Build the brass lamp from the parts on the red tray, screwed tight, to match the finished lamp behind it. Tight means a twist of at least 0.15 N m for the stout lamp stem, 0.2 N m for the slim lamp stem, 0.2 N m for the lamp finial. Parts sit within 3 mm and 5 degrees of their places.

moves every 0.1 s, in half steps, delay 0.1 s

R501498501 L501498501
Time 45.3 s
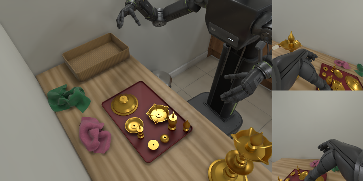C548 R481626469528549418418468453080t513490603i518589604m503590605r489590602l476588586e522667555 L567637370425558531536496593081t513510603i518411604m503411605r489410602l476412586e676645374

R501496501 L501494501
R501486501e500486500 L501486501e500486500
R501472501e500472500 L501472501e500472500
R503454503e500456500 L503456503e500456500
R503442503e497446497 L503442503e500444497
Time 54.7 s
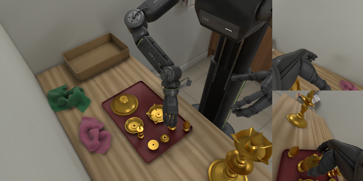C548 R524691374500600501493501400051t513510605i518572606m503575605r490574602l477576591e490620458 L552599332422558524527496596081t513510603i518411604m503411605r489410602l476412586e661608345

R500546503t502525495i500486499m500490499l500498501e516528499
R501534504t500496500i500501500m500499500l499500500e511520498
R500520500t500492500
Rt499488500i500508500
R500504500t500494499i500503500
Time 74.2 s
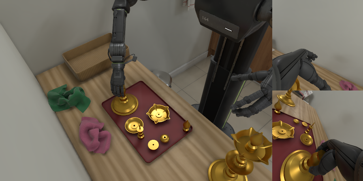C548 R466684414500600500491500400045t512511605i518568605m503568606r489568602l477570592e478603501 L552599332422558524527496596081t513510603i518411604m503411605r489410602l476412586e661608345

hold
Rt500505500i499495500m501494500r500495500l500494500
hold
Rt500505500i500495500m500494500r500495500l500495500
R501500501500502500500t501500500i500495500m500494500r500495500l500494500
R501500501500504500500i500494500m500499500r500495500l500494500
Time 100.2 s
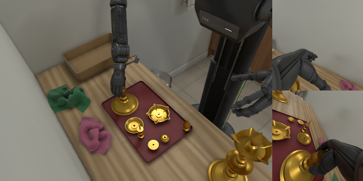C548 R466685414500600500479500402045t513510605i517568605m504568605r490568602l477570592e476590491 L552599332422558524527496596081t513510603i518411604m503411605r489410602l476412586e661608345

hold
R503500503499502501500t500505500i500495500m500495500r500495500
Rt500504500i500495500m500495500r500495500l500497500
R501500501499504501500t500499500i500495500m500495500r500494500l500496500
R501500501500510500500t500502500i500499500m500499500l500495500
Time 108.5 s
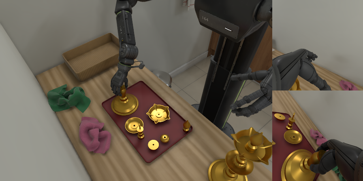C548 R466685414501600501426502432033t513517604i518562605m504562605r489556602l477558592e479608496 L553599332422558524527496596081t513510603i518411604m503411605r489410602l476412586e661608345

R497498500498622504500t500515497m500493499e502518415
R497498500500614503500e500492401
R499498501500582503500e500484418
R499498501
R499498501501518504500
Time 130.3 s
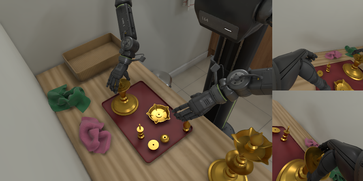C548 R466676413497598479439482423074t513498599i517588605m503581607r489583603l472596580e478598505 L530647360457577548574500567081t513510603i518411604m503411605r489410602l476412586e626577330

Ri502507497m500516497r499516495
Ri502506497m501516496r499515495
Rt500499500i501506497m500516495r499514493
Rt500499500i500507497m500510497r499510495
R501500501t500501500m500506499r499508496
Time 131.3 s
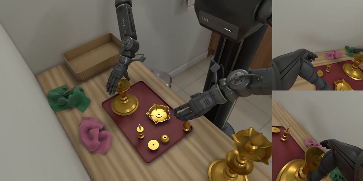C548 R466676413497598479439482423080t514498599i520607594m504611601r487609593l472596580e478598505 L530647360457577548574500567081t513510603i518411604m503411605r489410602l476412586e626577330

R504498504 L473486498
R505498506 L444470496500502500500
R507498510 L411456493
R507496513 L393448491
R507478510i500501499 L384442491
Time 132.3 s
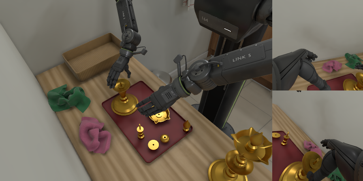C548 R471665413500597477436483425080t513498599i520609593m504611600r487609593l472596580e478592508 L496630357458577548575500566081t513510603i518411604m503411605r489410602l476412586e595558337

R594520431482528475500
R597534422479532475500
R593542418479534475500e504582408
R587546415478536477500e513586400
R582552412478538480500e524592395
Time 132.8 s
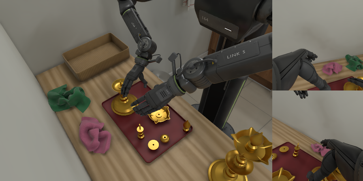C548 R490671397511592463418487444080t513498599i520609593m504611600r487609593l472596580e478606491 L495629356458577548575500566081t513510603i518411604m503411605r489410602l476412586e594557338

R576556409479538484500e537596391
R573562406481540485500e553598387
R572564404481540488500e567598387
R568568406482542490500e582594389
R563570410483544491500e595588394
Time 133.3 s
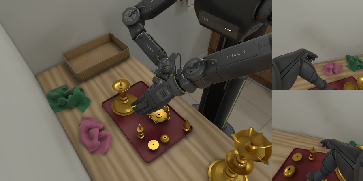C548 R506686374507584447404492475080t513498599i520609593m504611600r487609593l472596580e489626468 L495629356457577548575500566081t513510603i518411604m503411605r489410602l476412586e594557338

R555570418485544492500e605584407
R549568429485542495500e614584425
R537558452486538497500e608576451
R525546471487532498500e593562470
R512530489492522500500e561538486
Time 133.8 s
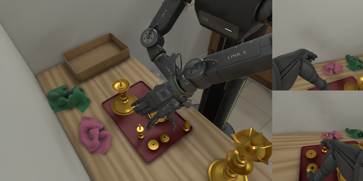C548 R514697362495579439400495501080t513498599i520609593m504611600r487609593l472596580e510643454 L495629356457577548575500566081t513510603i518411604m503411605r489410602l476412586e594557338

hold
hold
hold
R500500503
hold
hold
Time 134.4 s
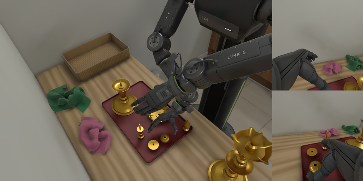C548 R514699361492578438400494506080t513498599i520609593m504611600r487609593l472596580e514645453 L495630356457577548575500566081t513510603i518411604m503411605r489410602l476412586e594558338

hold
L503498506
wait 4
Rt498500501i500497502m500499500r500499501
Rt500497503i500491506m500494502r500483507l501494504
Rt499494504i500485509m501486504r502443501l504469509
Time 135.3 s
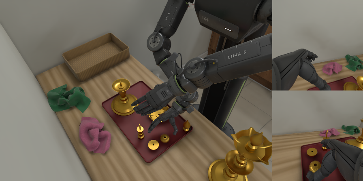C548 R514699361492578438400494506080t512498600i520608594m504610600r487608594l472595580e514645453 L495629356457577548575500566081t513510603i518411604m503411605r489410602l476412586e594558338

Rt499493503m501482505r504430476l509444494
Rt501496501i500488506m501486503r504448458l509446467
Rt502497500l504471461
Rt501498500l501493477
Rr500499494l500500492
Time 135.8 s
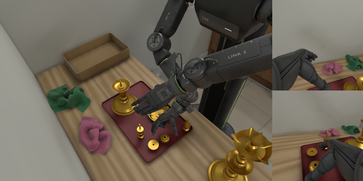C548 R514699361492578438400494506080t514490603i520590604m505590605r491534561l482532555e514645453 L495629356457577548575500566081t513510603i518411604m503411605r489410602l476412586e594558338

Rr500500496l500500497
hold
R500508503t499505501i500491501m500493500
R500528503t499511501i500485501m500488500e524518502
R501542501t500511501m500487501e537526504
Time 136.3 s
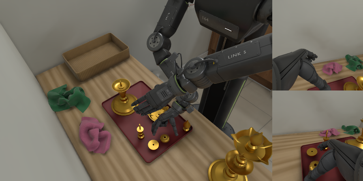C548 R514700361492578438400494506080t513492604i520583605m505586605r492534556l482532550e515646453 L495629356457577548575500566081t513510603i518411604m503411605r489410602l476412586e594558338

R501546501t500510500i500495500m500494500e542530507
R501540501t500505500i500498500m500495500e537524504
R501532504t500503500i500497500m500498500
R500522506t500511500i500493500m500493500r500500498l501501499
Rt500503500i500499500m500499500r500500499l501500500
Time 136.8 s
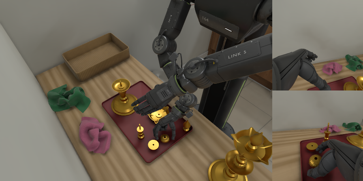C548 R514709361492578438400494506054t513506605i520571605m505574605r492534556l482533550e522650454 L495629356457577548575500566081t513510603i518411604m503411605r489410602l476412586e594558338

Rt500499500i500502500
hold
R501500501 L500498503
Rt500498500
Rt500502500i500497500m500497500
Rt500504500i500495500m500495500
Ri500495500
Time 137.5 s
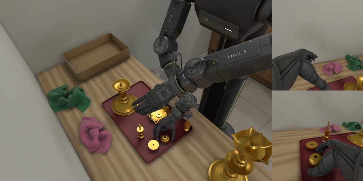C548 R514710361492578438400494506052t513507605i520571605m506573605r492533555l482532550e522651454 L495629356457577548575500566081t513510603i518411604m503411605r489410602l476412586e594557338

Rt500504500i500495500m500495500
Rt499504500i500495500m500495500
Rt499504500i500495500
Rt500504500i500495500m499495500
Rt500504500i500495500m499495500
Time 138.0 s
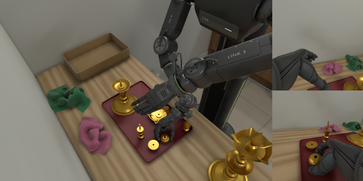C548 R514710361492578438400494506042t513512605i520564605m506569605r492533555l482532550e522651454 L495629356457577548575500566081t513510603i518411604m503411605r489410602l476412586e594557338

Rt500499500i500501500m499495500
Ri500501500
Rm499495500
Rm499495500
hold
Rm499494500
hold
hold
Rm499494499
hold
Rm499494499
Rm499494500
hold
hold
Rm499493499
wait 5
Ri500499500m500498499
Rt500508499i500496499m499495498
Rt501515498i499493499m499492498r500500498l500500498
Rt501519496i499491498m499489497
Rt501517497r500500497l501500498
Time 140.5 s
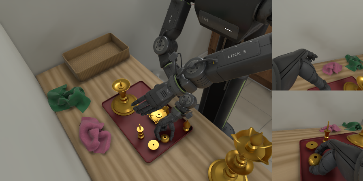C548 R514709361492578438400494506036t512514604i520563605m506564605r492533553l482533548e522651454 L495629356457577548575500566081t513510603i518411604m503411605r489410602l476412586e594557338

Rt501517497i499490498m499488497l501500498
R503496503r500500498
R503488503r500500498l500500498
R503476503r500500498l500500498
R500458503t501512498i500494499m500492498r500500498
R500446503r500500498l500501498
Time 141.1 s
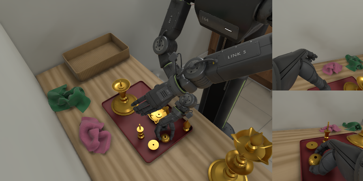C548 R514707361492578438400494506036t512513605i520562605m505562605r492533550l482533545e521650455 L495629356457577548575500566081t513510603i518411604m503411605r489410602l476412586e594557338

R498456504t502514497r500501498
R500472503t502516497i499493499
Rt502518497i499492499m500491498l500501499
Rt502519496m500490497r500501499
hold
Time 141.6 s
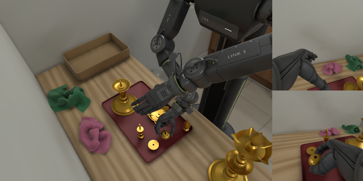C548 R514701361492578438400495506036t512513604i520561605m505562605r492534548l482534543e519650456 L495629356457577548575500566081t513510603i518411604m503411605r489410602l476412586e594557338

Rl500501500
R493490510500496500500
R475474521500490500500r499501499e460488527
R456456538497484500500e431480552
R440442556497480500500e413472577
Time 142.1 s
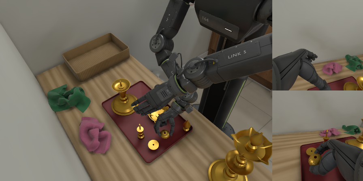C548 R512699362494578438400494503036t512514604i520561605m505562605r492535547l482535543e514648460 L495629356457577548575500566081t513510603i518411604m503411605r489410602l476412586e594557338

R431432573497478500500e408464592
R431426581497480500500e412456602
R434420584497482500500e419450604
R438416586497484500500e428446604
R439416587499486501500e438440603
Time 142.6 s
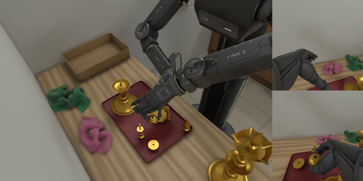C548 R499685377503577436401494489035t512514604i520561605m505562605r491535547l482535543e496640481 L495629356457577548575500566081t513510603i518411604m503411605r489410602l476412586e594557338

R441416589499490501500e446436603
R439418590497492500500e457432603
R438420589497494500500e466430604
R432426589497496500500e476426603
R428434590497498500500e486426601
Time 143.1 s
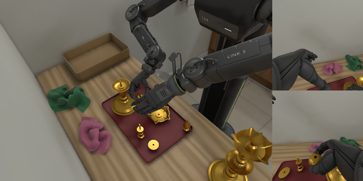C548 R486668395507576435402494482035t512514604i520561605m505562605r491535547l482535543e487626503 L495629356457577548575500566081t513510603i518411604m503411605r489410602l476412586e594557338

R422444587e494428599
R420460584497500500500e503436591
R424478571e508450572
R438500556e510468551
R458512537499500501500
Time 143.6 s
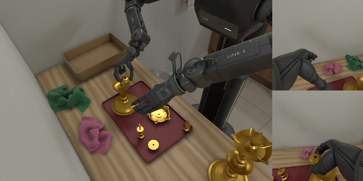C548 R469659412507575434402494482035t512514604i520561605m505562605r491535547l482535543e487614520 L495629357457577548575500566081t513510603i518411604m503411605r489410602l476412586e594557338

R478510521
R491504508
hold
hold
hold
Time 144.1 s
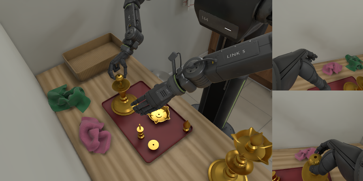C548 R465661415507575434402493482035t512514604i520561605m505562605r491535547l482535543e488613522 L495629357457577548575500566081t513510603i518411604m503411605r489410602l476412586e594557338

Ri498491498r500501500
hold
R504498499
hold
hold
R506498500
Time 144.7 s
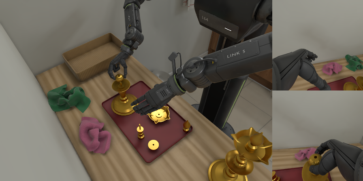C548 R465661415507575434402493482035t512514604i519561605m505562605r491536547l482535543e488613522 L495629357457577548575500566081t513510603i518411604m503411605r489410602l476412586e594557338

hold
hold
hold
R501502499497500500500
R501506499494500500500
R501512499t501518497
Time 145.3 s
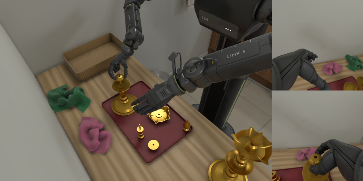C548 R465661415507574433402493482035t512514604i519561605m505562605r491536547l482535543e488614522 L495629357457577548575500566081t513510603i518411604m503411605r489410602l476412586e594557338

R503516500496500501500
R503518500
R501516501
R503512503
hold
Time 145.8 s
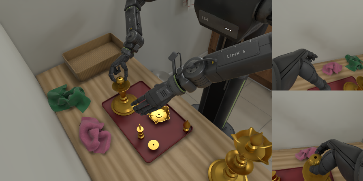C548 R465665415507572431402492482036t512513604i519561605m505562605r491536547l482535543e489616522 L495629357457577548575500566081t513510603i518411604m503411605r489410602l476412586e594557338

hold
hold
R503510500
R500522500
R501532501
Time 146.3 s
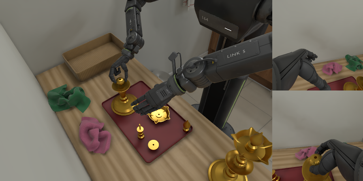C548 R465667415507572431402492482036t512513604i519561605m505562605r491536547l482535543e489617522 L495629357457577548575500566081t513510603i518411604m503411605r489410602l476412586e594557338

R503532500
R503522500
hold
hold
hold
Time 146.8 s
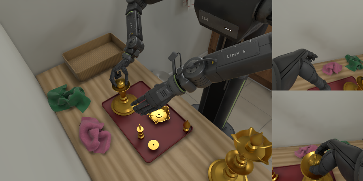C548 R465672415507572431402492482036t512513604i519561605m505562605r491536547l482535543e490620521 L495629357457577548575500566081t513510603i518411604m503411605r489410602l476412586e594557338

Rt501510499i500496499m500495499
Rt499500500i500499500m500499500
Rt500499500i500501500m500501500
Rt500499500i500502500m500502500
Rt500498500i500502500m500502500
Rt500497500i500503500m500503500
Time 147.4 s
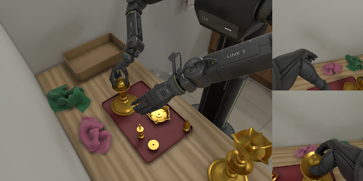C548 R465672415507572431402492482042t512510605i519564605m505565606r491536547l482535543e490620521 L495629357457577548575500566081t513510603i518411604m503411605r489410602l476412586e594557338

Rt500493500i500509500m500508500r500498502l500499502
Ri500510500m500509500r500499502
Rt501496500r500498505l500498504
Rl500500503
Rm500503500
Rr500500502l501500501
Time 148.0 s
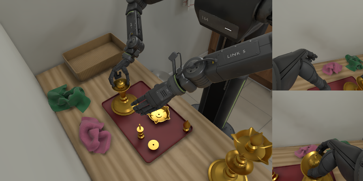C548 R465672415507572431402492482057t513504605i519574605m505573605r491534553l482534548e490620521 L495629357457577548575500566081t513510603i518411604m503411605r489410602l476412586e594557338

Rl501500501
R501498501m500503500r500500502l500500501
R501484501l500500501
R501462501m500503499r500500502
R503448494506496500500e483466500
R506448486516488502500m500499500
R511460468524478505500l500499501
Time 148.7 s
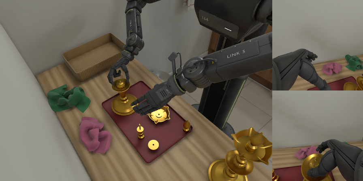C548 R465666414507573433402492481058t513504605i519574605m505576605r491534555l482534549e488615521 L495629357457577548575500566081t513510603i518411604m503411605r489410602l476412586e594557338

R518474450531470507500
R526490434532466508500
R530502424532464508500l501500500
R536510422531462509500
R539518422529460511500e476488399
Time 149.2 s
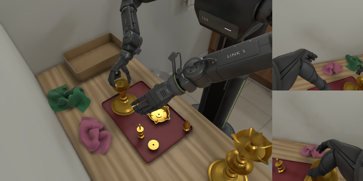C548 R469664403516587452409494459058t513504605i519574605m505575605r491534556l482533550e481612506 L495629357457577548575500566081t513510603i518411604m503411605r489410602l476412586e594557338

R540524423528460512500e482488399
R540528423526460514500e487488396
R540530423524462516500e495492395
R539530422523462519500
R539532422522460520500
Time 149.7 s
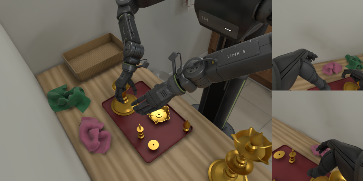C548 R478670387518595476425497434058t513504605i519574605m505575605r491534556l482533550e479610485 L495629356457577548575500566081t513510603i518411604m503411605r489410602l476412586e594557338

R541534421522460520500
R541534421519460520500
R538536420518460522500
R533536430515464522500
R526538446511468520500e532502420
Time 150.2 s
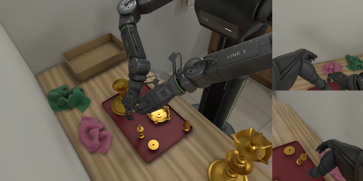C548 R485678371508600494448499415058t513504605i519574605m505575605r491534556l482533550e484610463 L495629356457577548575500566081t513510603i518411604m503411605r489410602l476412586e594557338

R517530465508476514500e526504443
R509518483504486510500e515502469
hold
hold
hold
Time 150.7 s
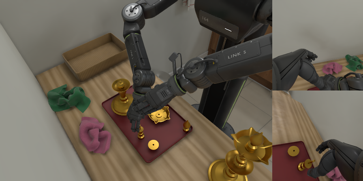C548 R487683365500600500460500408058t513504605i519574605m505575605r491534556l482533550e487610456 L495629356457577548575500566081t513510603i518411604m503411605r489410602l476412586e594557338

hold
hold
hold
R501498504
R500500506
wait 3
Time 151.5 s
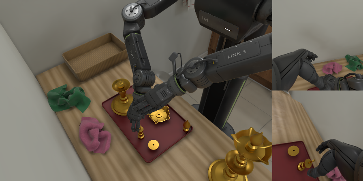C548 R487683365499600500460499408058t513504605i519574605m505575605r491534556l482533550e487611456 L495629356457577548575500566081t513510603i518411604m503411605r489410602l476412586e594557338

hold
Ri500501500
Rt500497500i500505500m500502500r500499504l500499501
Rt500491500i499510500m499507500r500501521l501498512
Rt500488499i498510500m499512500r498523542l499508532
Rt500489498i498509499m498512500r497552541l494535539
Ri499505499m499508500r498551524l493552524
